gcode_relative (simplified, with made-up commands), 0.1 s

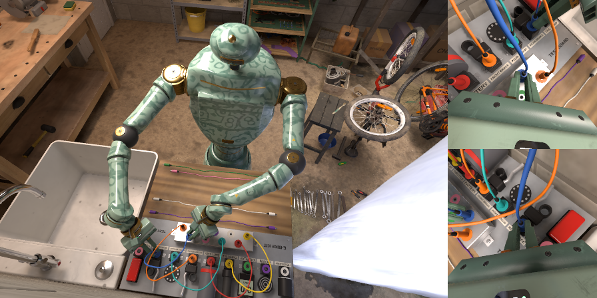R 694 -212 58, 35 50 -79, 82 -57 1, 11. L 619 -86 63, 36 -50 -79, -81 -58 0, 11. Base. Camera 823 39 997, -55 -5 -83, -13 99 3

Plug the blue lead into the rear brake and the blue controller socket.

T1 G91 G1 X0.0 Y0.0 Z0.0 A0.0 B0.0 C0.0 S23.4
T2 G91 G1 X-0.3 Y0.4 Z0.2 A0.3 B-0.3 C0.0 S23.4
